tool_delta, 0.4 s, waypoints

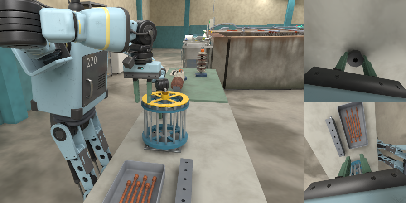R -33 230 662, 0 100 0, -98 0 19, 28. L 56 556 1268, 0 100 0, 51 0 86, 42. Base. Camera 571, 0 34 94, 100 1 0

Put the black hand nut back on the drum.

R500500500500500500500 L500500460500500500488 B500500500
